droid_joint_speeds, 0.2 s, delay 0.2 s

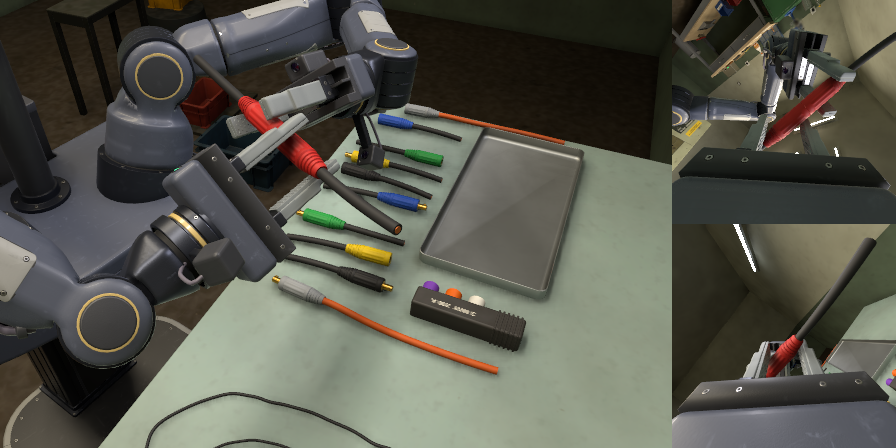R joints 7 33 14 102 91 70 -87, 504 13 335, 18 95 24, 65 7 -75, 40. L joints 53 66 88 105 18 45 51, 429 28 336, -9 -98 19, 78 5 62, 47. Torso joints 479. Camera 776 -342 640, -42 62 -66, 82 57 1

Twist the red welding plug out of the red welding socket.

[0.01, 0.01, 0.01, 0.06, 0.06, 0.00, -0.26, 0.66, 0.00, 0.00, 0.00, 0.00, 0.00, 0.00, 0.00, 0.62, 0.000]
